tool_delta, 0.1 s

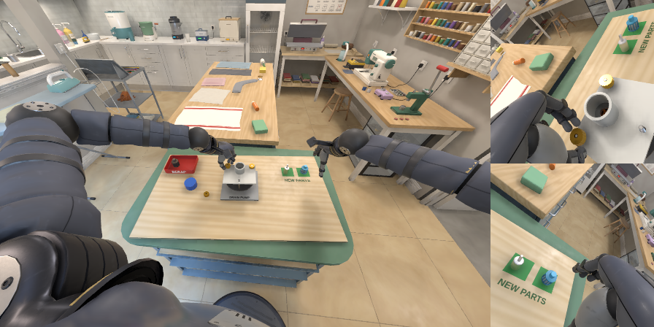R 301 479 467, 1 100 0, 14 0 99, 96, tips 15 -12 123, 21 106 124, 4 106 125, -13 107 122, -28 104 102. L -77 507 489, 0 100 0, -55 0 -83, 28, tips 15 -25 124, 24 -68 125, 7 -68 125, -10 -41 65, -22 -40 59. Base. Head 22 46. Camera 647, 0 72 70, 100 0 0

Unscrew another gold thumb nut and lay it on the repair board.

R500500500 L499499503500500528499t500500500i500501500m500501500r500500500l501501501
